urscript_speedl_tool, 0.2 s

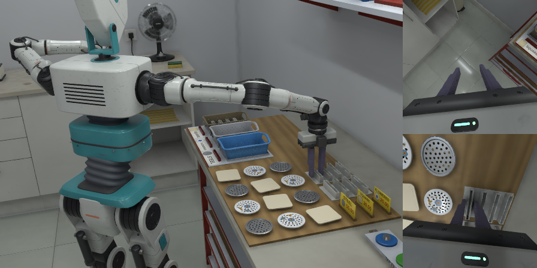R 370 816 1540, 0 100 0, 98 0 22, 26. L -439 625 2113, 19 91 38, 90 0 -44, 60. Base. Camera 1665, -3 38 92, 100 7 0

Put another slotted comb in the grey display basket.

speedl(in_tool([0.001, 0.000, 0.002, 0.00, 0.00, 0.00]), a=5) # right
rq_move(255) # right
speedl(in_tool([0.000, 0.000, 0.000, 0.00, 0.00, 0.00]), a=5) # left
rq_move(135) # left
set_base([0.000, 0.000, 0.00])
